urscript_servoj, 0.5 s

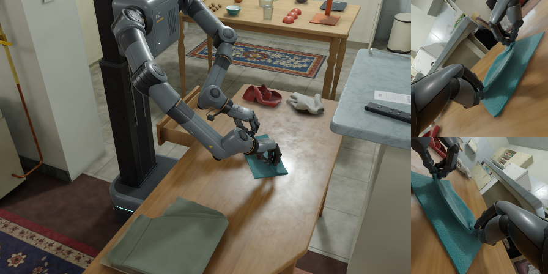R joints 54 58 -94 58 9 33 54, 667 -282 762, 28 17 -95, 50 82 29, 0, tips 16 44 122, 24 57 125, 6 58 126, -13 50 121. L joints 60 5 -97 74 8 -85 107, 545 -128 764, 29 17 -94, -95 -6 -30, 0, tips 18 -45 121, 25 -60 124, 6 -60 125, -13 -53 121. Torso joints 637. Base. Camera 884 -1415 1657, -32 76 -57, 93 38 -1
servoj([0.9355, 1.0077, -1.6467, 1.0129, 0.1611, 0.5802, 0.9476]) # right
rq_move(255) # right
set_thumb([0.016, 0.044, 0.122]) # right
set_index([0.024, 0.057, 0.125]) # right
set_middle([0.006, 0.058, 0.126]) # right
set_ring([-0.013, 0.050, 0.121]) # right
servoj([1.0489, 0.0870, -1.6923, 1.2946, 0.1433, -1.4920, 1.8723]) # left
rq_move(255) # left
set_thumb([0.018, -0.045, 0.121]) # left
set_index([0.025, -0.060, 0.124]) # left
set_middle([0.006, -0.060, 0.125]) # left
set_ring([-0.013, -0.053, 0.121]) # left
set_torso([0.637])
set_base([0.000, 0.000, 0.0000])

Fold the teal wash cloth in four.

servoj([0.9203, 1.0009, -1.6336, 1.0055, 0.1672, 0.5800, 0.9263]) # right
set_thumb([0.022, 0.070, 0.108]) # right
set_index([0.022, 0.038, 0.116]) # right
set_middle([0.006, 0.046, 0.119]) # right
servoj([1.0402, 0.0796, -1.6992, 1.2829, 0.1358, -1.4878, 1.8787]) # left
set_thumb([0.021, -0.067, 0.109]) # left
set_index([0.023, -0.040, 0.116]) # left
set_middle([0.006, -0.050, 0.121]) # left
set_base([0.000, 0.000, -0.0001])
